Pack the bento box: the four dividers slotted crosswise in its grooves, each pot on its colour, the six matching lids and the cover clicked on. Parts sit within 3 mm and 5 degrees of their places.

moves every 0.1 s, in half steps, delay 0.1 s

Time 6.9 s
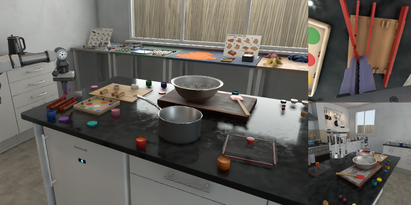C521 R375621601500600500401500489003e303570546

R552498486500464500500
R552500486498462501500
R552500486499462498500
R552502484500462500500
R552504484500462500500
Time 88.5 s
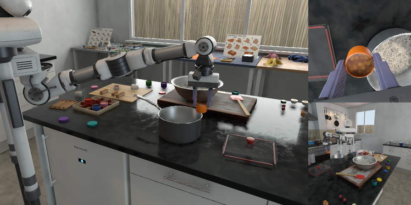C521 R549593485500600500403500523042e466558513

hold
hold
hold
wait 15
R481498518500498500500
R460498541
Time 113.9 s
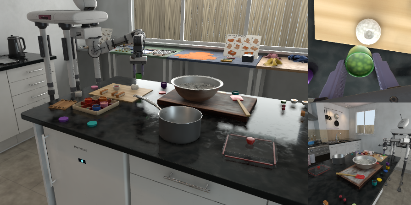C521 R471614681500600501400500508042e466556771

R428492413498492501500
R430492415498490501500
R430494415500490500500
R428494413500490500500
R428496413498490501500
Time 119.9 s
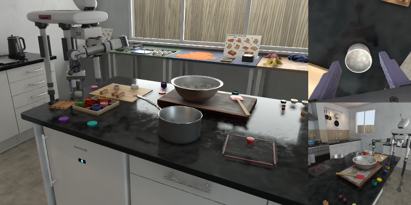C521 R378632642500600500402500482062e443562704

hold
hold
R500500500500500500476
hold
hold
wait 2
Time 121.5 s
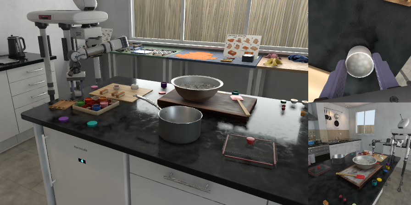C521 R378631642500600500402500482042e443562704

R516438483
R535446458500498500500
R556460437500496500500
R568476423
R571486418499496498500
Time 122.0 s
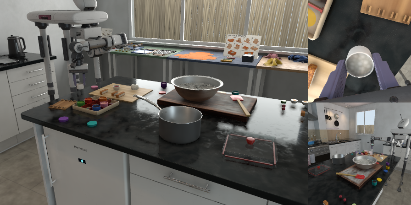C521 R387617631500600500402500480042e441557705

R572492415499496498500
R574496415499496498500
R574502415
R572508415498496499500
R566512421
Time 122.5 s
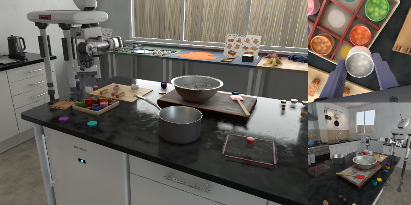C521 R407615608500600501403500477042e433562696

R557516432499498498500
R537526457
R519530480
R508522491
R501508498
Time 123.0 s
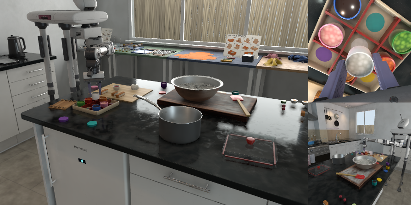C521 R417621596501600500403501475042e421569686

hold
hold
R498516501
R498534501
R498542501
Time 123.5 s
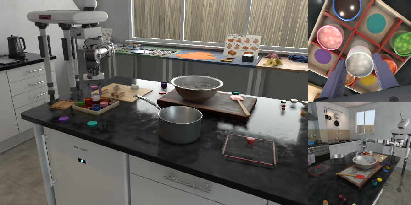C521 R417624596501600500403501476042e421570686

R500540500
R500530500
R500520500500498500520
R500510500
hold
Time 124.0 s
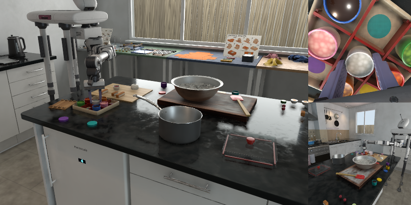C521 R417632596501600500403501475042e423574686

hold
hold
hold
hold
hold
R500476500
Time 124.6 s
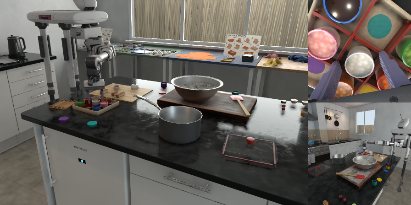C521 R417632596501600500403501475062e423575686

R503454503500502500500
R514448512
R532460528
R552470547
R567476563
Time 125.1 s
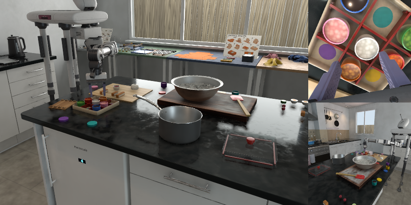C521 R422622600501600500403501476062e426569689

R575478569498502501500
R576480571
R579482572
R579484572502502501500
R579488572
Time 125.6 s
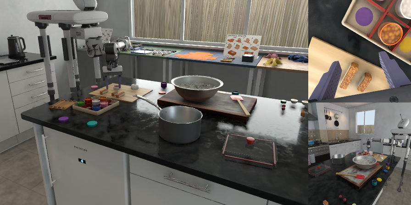C521 R442617619501600499403501477062e447563708

R579490572500502500500
R579490572500502500500
R577492573
R577496573502502499500
R579498574
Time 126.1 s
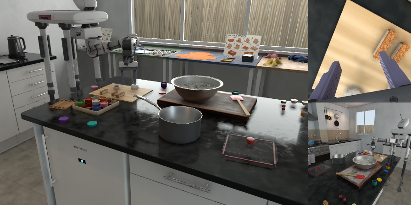C521 R463614639500600499402500478062e459561728

R581500574500502500500
R579500572
R579504572501502502500
R579506572
R579508572500502500500
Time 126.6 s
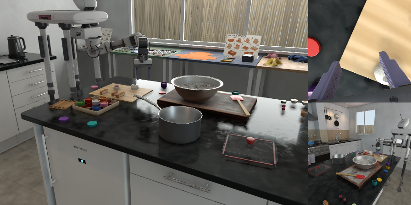C521 R485615659500600500402500480062e466561746

R579508572
R579510572
R579512572502502499500
R576514571
R573516568
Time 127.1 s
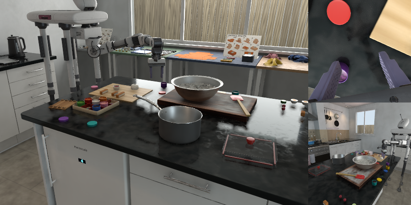C521 R506617678500600500402500482062e468564759

R561514557
R544512541
R523506522
R506502506
hold
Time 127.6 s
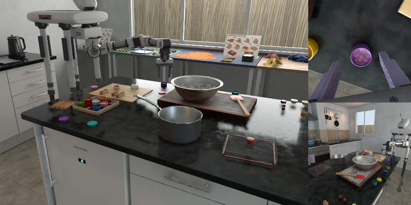C521 R518620689500600500402500482062e469566765

hold
R499518509500502500500
R497536518
R497546518
R499546511
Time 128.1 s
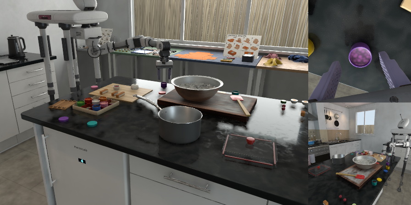C521 R518625692500600500402500483062e469568768

R497544505
R499534502
R500518500
hold
hold
